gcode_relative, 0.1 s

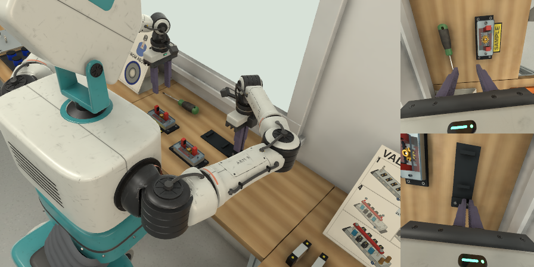R 561 -93 27, 0 0 -100, 99 -11 0, 8. L 567 294 94, 0 0 -100, -100 4 0, 52. Base. Camera -213 -504 844, 60 45 -66, 64 -77 6

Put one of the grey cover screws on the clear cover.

T1 G91 G1 X0.0 Y0.0 Z6.0 A0.0 B0.0 C0.0 S0.0
